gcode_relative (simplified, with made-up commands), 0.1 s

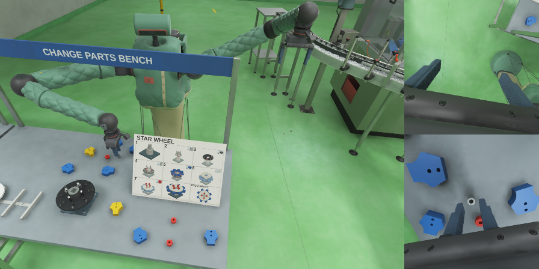R 631 -129 48, 0 0 -100, 100 4 0, 29. L 418 739 514, 0 0 -100, 0 -100 0, 110. Base. Camera 1503 354 970, -75 -2 -66, -5 100 3

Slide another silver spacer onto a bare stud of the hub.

T1 G91 G1 X-0.3 Y0.7 Z-4.3
